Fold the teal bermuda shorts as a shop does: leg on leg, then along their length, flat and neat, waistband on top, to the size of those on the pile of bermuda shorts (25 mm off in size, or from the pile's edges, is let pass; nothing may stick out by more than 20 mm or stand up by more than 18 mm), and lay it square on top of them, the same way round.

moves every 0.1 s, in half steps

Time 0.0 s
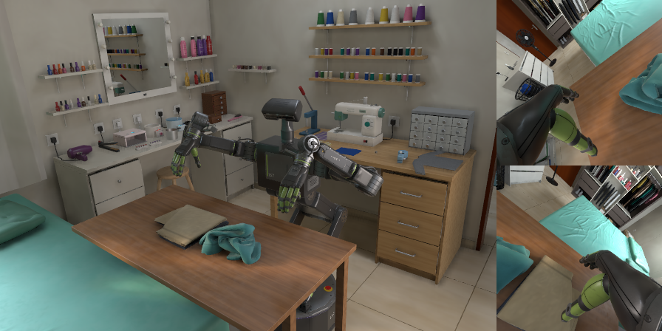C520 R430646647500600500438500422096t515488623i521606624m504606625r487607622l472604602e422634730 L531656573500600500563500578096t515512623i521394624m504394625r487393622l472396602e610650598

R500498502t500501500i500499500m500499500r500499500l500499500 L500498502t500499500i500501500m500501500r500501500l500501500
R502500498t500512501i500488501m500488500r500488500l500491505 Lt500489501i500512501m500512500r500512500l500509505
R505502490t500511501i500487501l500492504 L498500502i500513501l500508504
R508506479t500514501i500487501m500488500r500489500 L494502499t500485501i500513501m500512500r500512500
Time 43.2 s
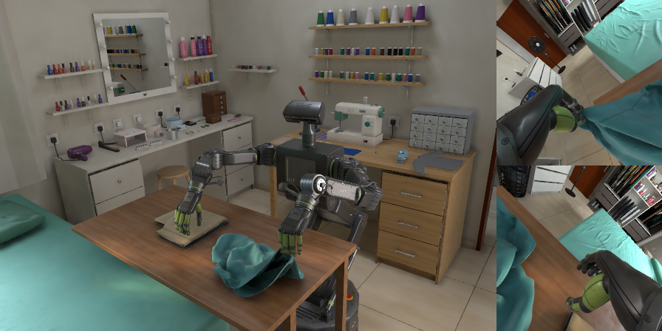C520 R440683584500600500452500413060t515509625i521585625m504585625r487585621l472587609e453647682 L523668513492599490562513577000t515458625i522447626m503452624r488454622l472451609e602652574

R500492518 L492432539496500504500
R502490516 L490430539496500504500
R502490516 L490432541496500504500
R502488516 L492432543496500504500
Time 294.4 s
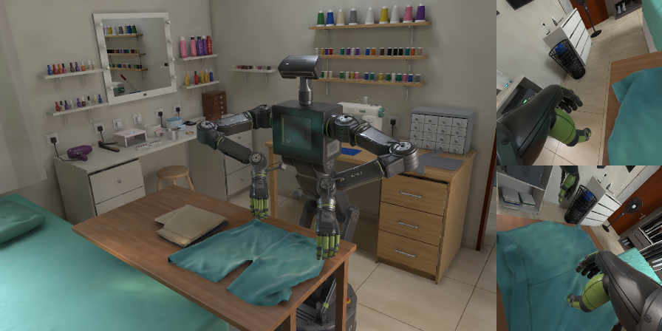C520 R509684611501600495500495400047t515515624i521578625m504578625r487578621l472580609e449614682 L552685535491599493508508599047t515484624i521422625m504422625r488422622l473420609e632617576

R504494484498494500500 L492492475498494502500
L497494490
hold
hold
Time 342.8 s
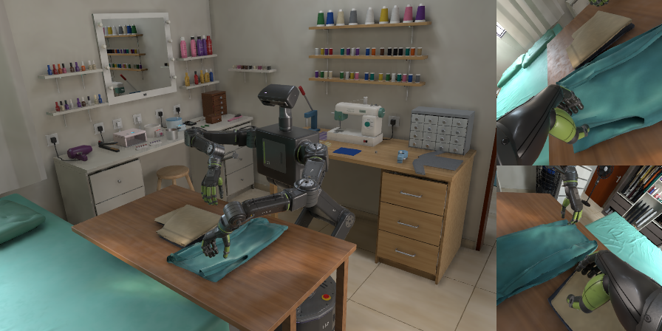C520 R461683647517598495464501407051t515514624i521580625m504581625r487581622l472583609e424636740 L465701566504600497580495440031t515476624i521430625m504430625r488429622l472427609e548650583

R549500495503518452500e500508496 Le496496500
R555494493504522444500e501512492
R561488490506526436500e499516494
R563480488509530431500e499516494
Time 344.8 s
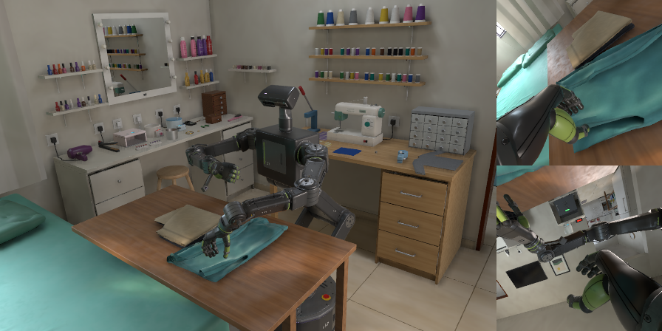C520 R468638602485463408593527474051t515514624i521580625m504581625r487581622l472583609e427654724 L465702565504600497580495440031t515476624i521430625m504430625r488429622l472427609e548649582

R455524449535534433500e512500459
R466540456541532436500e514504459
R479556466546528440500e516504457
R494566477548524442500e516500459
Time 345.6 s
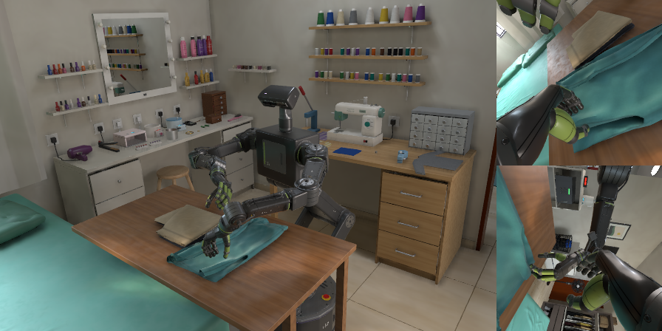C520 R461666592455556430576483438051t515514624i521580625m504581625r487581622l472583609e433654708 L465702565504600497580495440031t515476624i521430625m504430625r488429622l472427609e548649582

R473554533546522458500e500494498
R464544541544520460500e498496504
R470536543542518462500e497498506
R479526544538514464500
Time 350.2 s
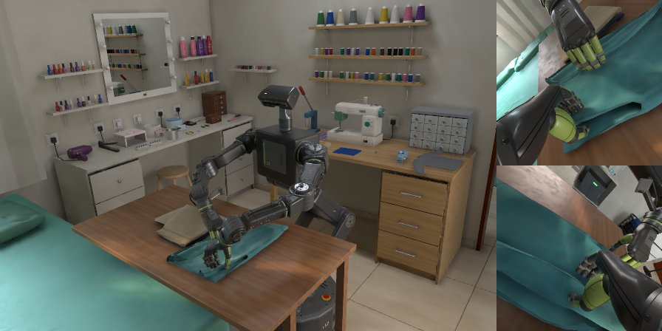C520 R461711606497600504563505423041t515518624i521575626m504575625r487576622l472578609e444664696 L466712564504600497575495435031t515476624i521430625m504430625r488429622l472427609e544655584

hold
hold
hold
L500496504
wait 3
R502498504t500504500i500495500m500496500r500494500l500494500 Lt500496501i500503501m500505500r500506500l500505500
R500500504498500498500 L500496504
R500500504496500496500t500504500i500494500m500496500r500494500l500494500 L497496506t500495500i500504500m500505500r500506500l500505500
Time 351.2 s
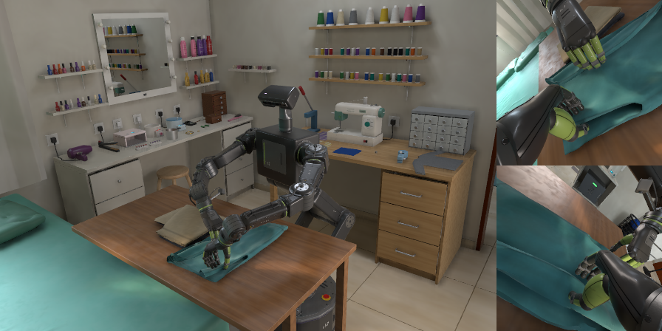C520 R461711606497600503564504423036t515521624i521572626m504572625r487572622l472573609e443664696 L465712564504600497575495435026t515474625i521432626m504433625r488433622l472431609e544654584

Rt500504500i500494500m500496500r500494500l500495500 Lt500494500i500506500m500505500r500506500l501505500
R500498504496500498500i500494500m500496500r500494500l500495500 L497498506t500494500i500506500m500505500r500506500l501505500
R500498504494500497500t500504500i500494500m500496500r500494500l500495500 Li500505500m500505500r500506500l500505500
R499500506t500504500i500494500m500496500r500494500l500495500 L499498506t500495500i500506500m500506500r500506500l500505500
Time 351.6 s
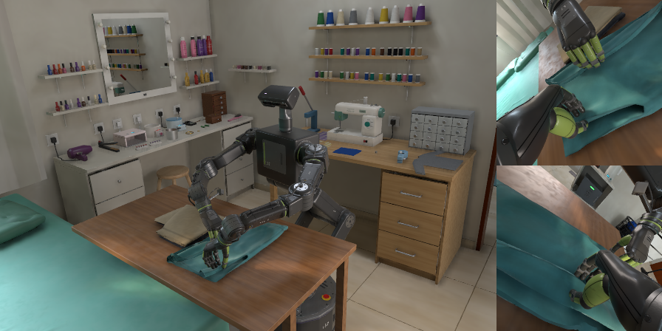C520 R461711606500600500563500423025t515525624i521564626m504567625r487564622l472567609e443665698 L465712565504600497575495435013t516467625i521439626m504440626r488441622l472437609e543655584

R501498506496500498500t500504500i500494500m500496500r500494500l500495500 Lt499494500i500506500m500506500r500506500l500505500
R499498506496500496500t500504500i500494500m500496500r500494500l501495500 L497496506t499494500i500506500m500506500r500506500l500505500
R497498506496500496500t500505500i500494499m500496500r500494500l501495500 Lt500494500i500507500m500506500r500506499l500505500
R495498508t500505500i500494499m500496500r500494500l500495500 L497496506t500493499i500507499m500506499r500506499l500505500
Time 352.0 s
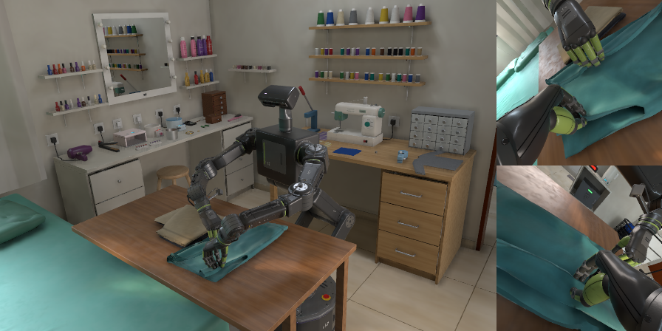C520 R460712607502600498563497423015t515529624i521557625m504562625r487556622l473561609e442667699 L464712565504600497576495435000t515461625i521446627m504447626r488449622l472443609e543655585

R495498510t500505500i500494500m500496500r500494499l500495500 Lt500492499i500507498m500506499r500506500l500505500
R495498512t500505500m500496500r500493499l500495500e493494507 L497498506i500507498m500506499l500505500
R493498511t499506500i500494500m500496500r500494500l500495500 Lt501487495i499508497m501503498r500502500l500505500
R495498510t500506499i500493498m500495500r501495500l500495500 Lt503476490i498513495m501506496
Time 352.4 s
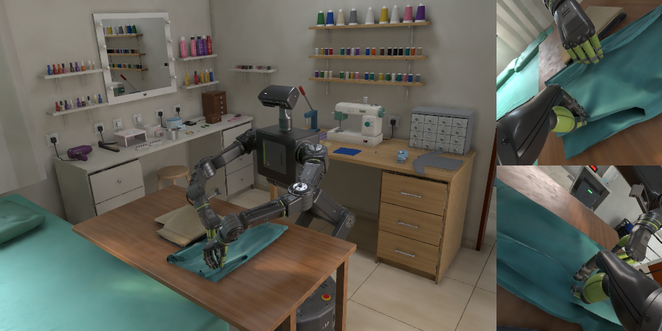C520 R459711608502600498563497423006t515534625i521552626m504557625r487549622l472554609e440666701 L464712565504600497576495435000t515461626i522449626m504449626r488453622l472449609e543655585

Rt500506499m500495500l500495500 Lt504466484i497518492m501509495
Rt500507500m500495500l500495500 Lt504468485
R500498502t499502499m500494499
Rm500493499 Lt505477488
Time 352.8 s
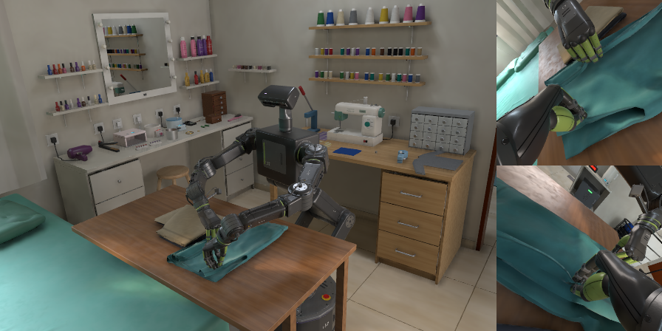C520 R459712609502600498563497423003t516534625i521550625m504553626r488547622l472549609e440666702 L464712565504600497575495435000t513451623i522451625m503451625r488453622l472451609e543655585

Rm500493499
Rt499504499i500498499m500496499
Rt500513497i499497499m500498498
Rt501524492i499491496m501497497
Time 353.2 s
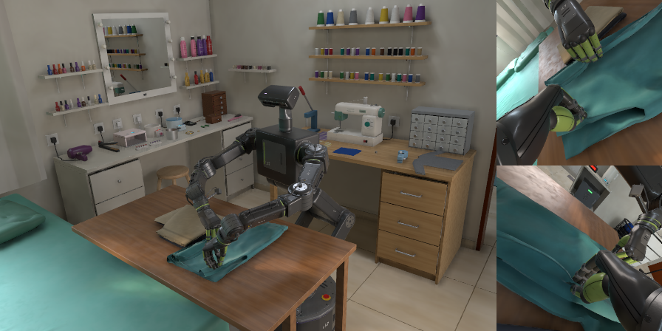C520 R459712609502600498563497423001t516535625i521551626m504551626r488547622l472549609e440666702 L464712565504600497575495435000t513451623i522451625m503451625r488453622l472451609e543655585

Rt503532486i498485493m501493495
hold
hold
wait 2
L502494502500500502500
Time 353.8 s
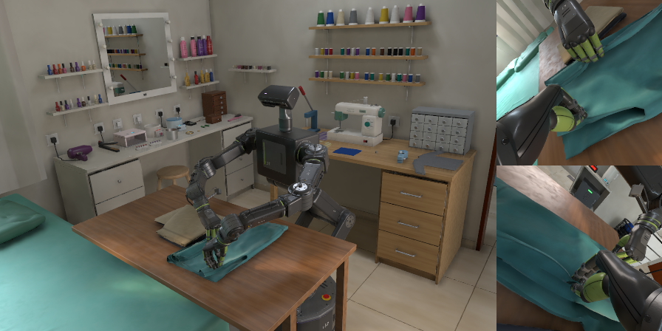C520 R459712609502600498563497423000t517536624i523551626m504551625r488547622l472549609e440666702 L464712565504600497575495435000t513451623i522451625m503451625r488453622l472451609e543655585

L504492500502500502500t504487493i498508496m501502497r499495501l499496501
L506488499504500502500t503507500i499492501m500491500r500489500l498489501
L506486499504500504500t502523502i500482501m499478502r499479501l500477500
L506488499504500504500t502525502i501481500m500484501r500483500l501482499
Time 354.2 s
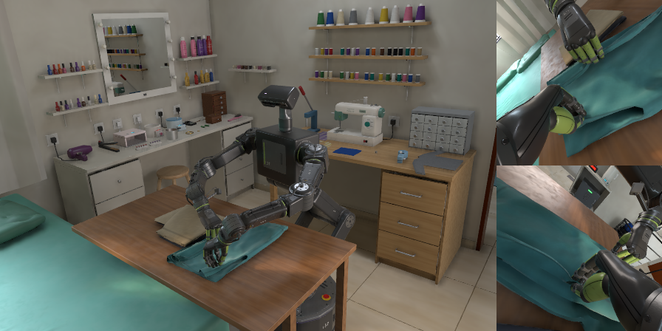C520 R459712609502600498563497423000t517536624i524551626m504551625r488547622l472549609e440666702 L464711565502600499576498435000t514458623i521444626m503442625r487443622l471440610e544654584

L508492497504500504500t501520502i500485500m501487500r501491499l502490499
L508496497504500504500i499493499r501493499l501495499
L506496499504500504500
L504496500504500504500
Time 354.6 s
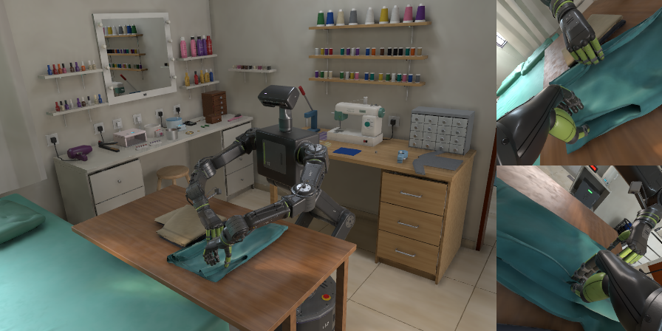C520 R459712609502600498563497423000t517536624i524551626m504551625r488547622l472549609e440666702 L466710564499600502576502435033t515477624i521430625m504429625r488430621l472427609e545655584

L504498500
hold
hold
hold
L502500504
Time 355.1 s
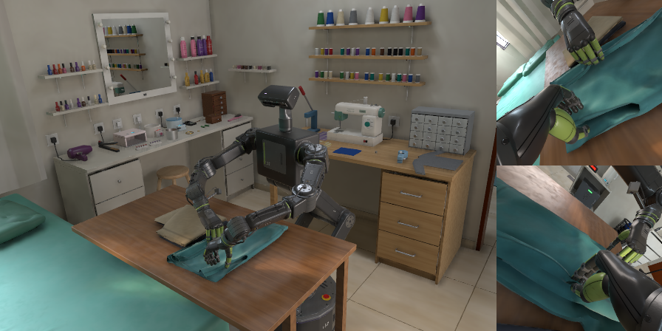C520 R459712609502600498563497423000t517536624i524551626m504551625r488547622l472549609e440666702 L466710564497600503576504435033t515478624i521429625m504429625r488428621l472426609e546656584

L502502504
L502506502502500502500
L500506502
L500506502
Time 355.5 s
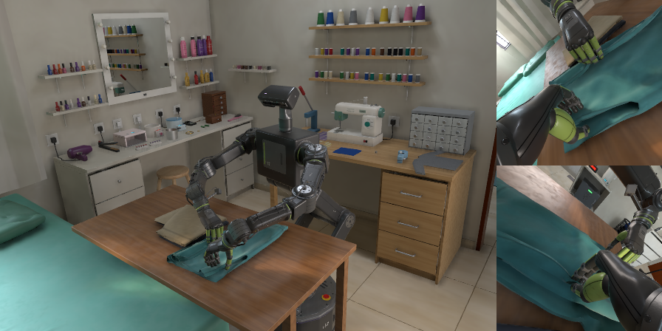C520 R459712609502600498563497423000t517536624i524551626m504551625r488547622l472549609e440666702 L466712563496600504576505435033t515478624i521429625m504429625r488428621l472426609e546657584

L500504504
hold
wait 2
L500498504
L497500506
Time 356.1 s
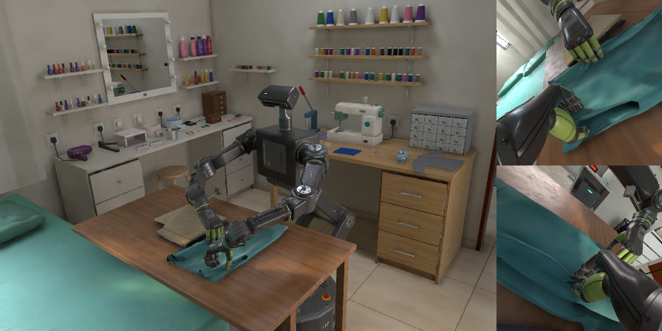C520 R459712609502600498563497423000t517536624i524551626m504551625r488547622l472549609e440666702 L466713564496600503576505435034t515478625i521429625m504429625r488428621l472426609e546657584

L495500508
L497500508
hold
hold
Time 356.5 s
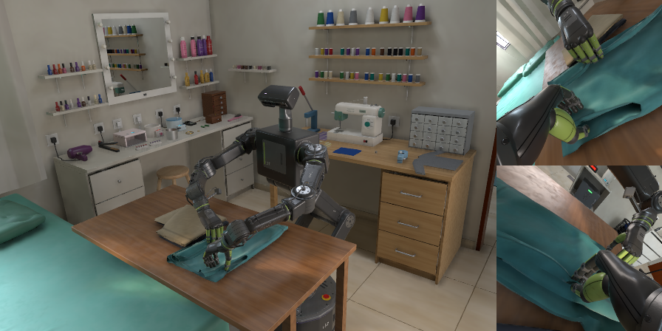C520 R459712609502600498563497423000t517536624i524551626m504551625r488547622l472549609e440666702 L465713564496600504576505435033t515478625i521429625m504429625r488428621l472426609e545657584

L500498502
hold
hold
hold
L500496504t500494500i500504500m500505500r500505500l500506500
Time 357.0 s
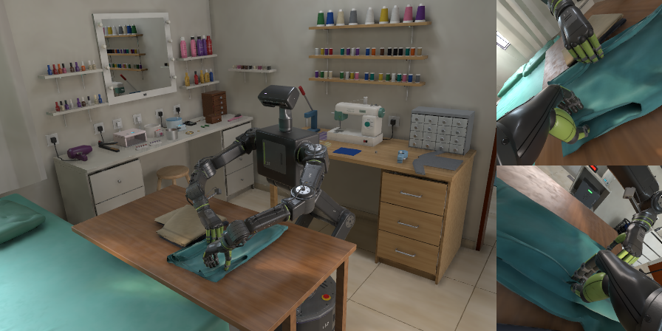C520 R459712609502600498563497423000t517536624i524551626m504551625r488547622l472549609e440666702 L465713564496600504575505435033t515478625i521430625m504429625r488428621l472427609e545657584

hold
L497496506t500494500i500504500m500505500
L497498506t500495500i500504500m500505500r500505500l500505500
L497498506t500496500i500504500m500505500l500505500
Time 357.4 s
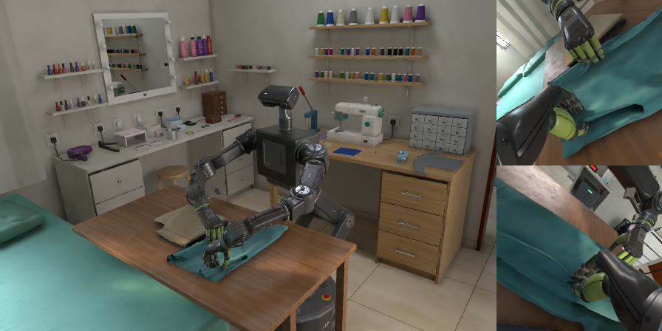C520 R459712609502600498563497423000t517536624i524551626m504551625r488547622l472549609e440666702 L464713565496600504575505435021t515471625i521434625m504435625r488434621l472433609e544657585

L499498506t500496500i500504500m500505500r500505500l500505500
L499496506t500495500i500504500m500506500r500505500l500505500
L497496506t500495500i500504500m500506500r500505500l500505500
Lt500495500i500504500m500506500r500505500l500505500
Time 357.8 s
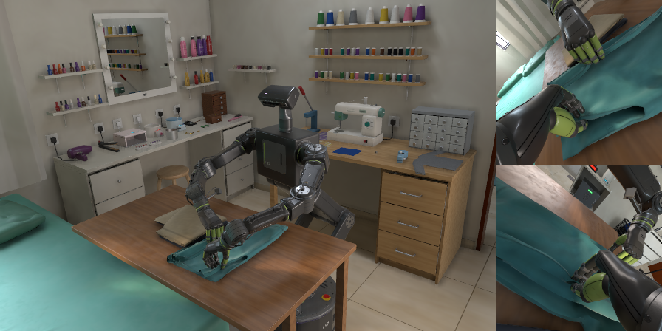C520 R459712609502600498563497423000t517536624i524551626m504551625r488547622l472549609e440666702 L464713565496600504575505435009t515465625i521440625m504443626r488441622l472440609e544658585

L497498506t500495499i500504500m500506499r500505500l500505500
L497498506t499494499i500505500m500506499r500505500l500505500
L497498506i500505500m500505500r500505500l501505500
Lt500496500i500505500m500505500r500505500l501505500
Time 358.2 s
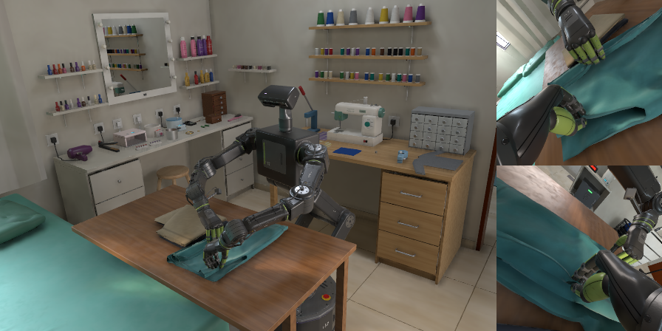C520 R459712609502600498563497423000t517536624i524551626m504551625r488547622l472549609e440666702 L463713566496600503576505435001t515462625i521444626m504448625r488446622l472446609e544658585

Lt500495500i500506500m500505500r500505500l500505500
Lt500493499i500506499m500505499r500505500l500504500
Lt500497499i500507498r500504500
Lt501488496m500503498
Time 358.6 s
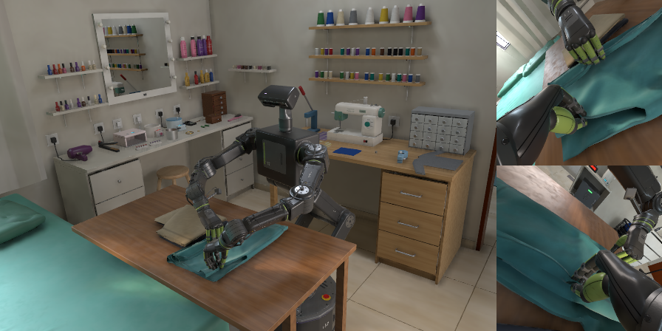C520 R459712609502600498563497423000t517536624i524551626m504551625r488547622l472549609e440666702 L463713566496600503576505435000t515464626i521449626m504451626r488452622l472451609e544658585

Lt502477492i499511496m500506497
Lt503467486i498516493m501508495
Lt504467485m501509495
Li498517492
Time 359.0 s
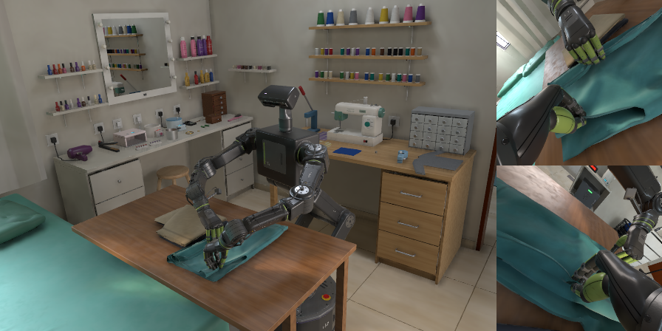C520 R459712609502600498563497423000t517536624i524551626m504551625r488547622l472549609e440666702 L463713566496600503575505435000t514461625i520448626m503451626r488453622l472451609e544658585

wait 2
Lt504468485
hold
R500496502 L502494504
R500492502498500500500 L502492502
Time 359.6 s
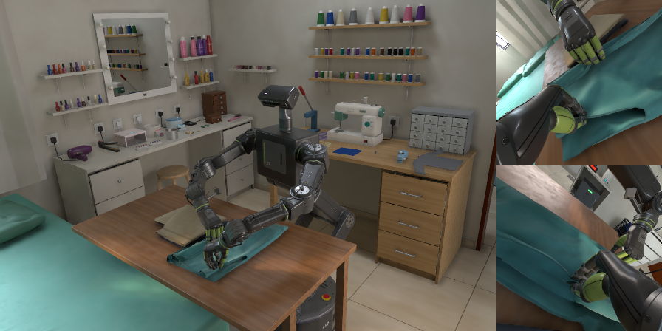C520 R459711608502600498563497423000t517536624i524551626m504551625r488547622l472549609e440666701 L463713566496600503575505435000t515460625i521448626m503451626r488453622l472451609e544658585

R500486502 L504490500
R500482504 L504488498
R500478502496500498500 L506484497
R500476502 L510484497
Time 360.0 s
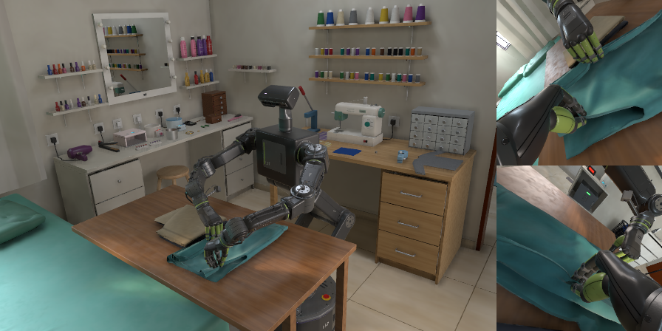C520 R458708608503600496563494423000t517536624i524551626m504551625r488547622l472549609e440665702 L464711565496600503576505435000t515460625i521448626m503451626r488453622l472451609e544657584

R500478504496500498500 L513486495
R498478504496500498500 L513488493502500502500
R495482506496500496500 L515488491502498502500
R495482506496500496500 L517492490502498502500
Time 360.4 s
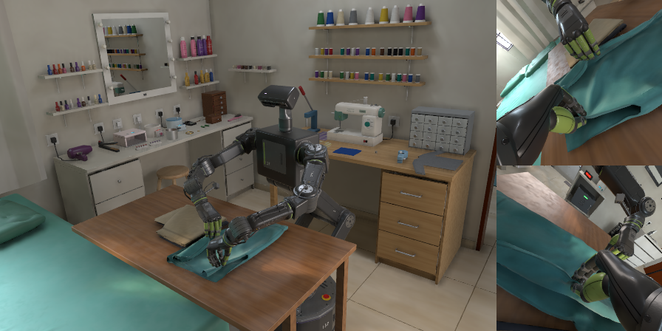C520 R458704609506600493563491423000t517536624i524551626m504551625r488547622l472549609e439664703 L467709563495600504576506435000t515460625i521448626m503451626r488453622l472451609e547656584

R495484506496500496500 L519492490
R493486505494500497500 L519494490502498502500
R491490507494500497500 L517494492
R491494509494500495500 L513496495502498502500
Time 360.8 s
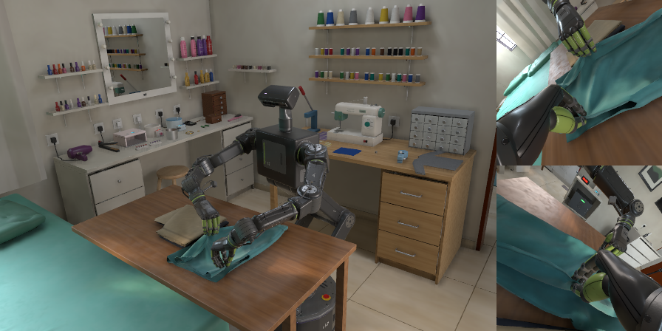C520 R456702609508599490563487423000t517536624i524551626m504551625r488547622l472549609e437665705 L470708560494600506577508436000t515460625i521448626m503451626r488453622l472451609e550656583

R489498511494500495500 L508496499502500502500
R487500511492500495500 L506498501502500502500e502496500
R485502513493500493500 L504498500502498502500
R484506515493502493500 L504496500502498504500
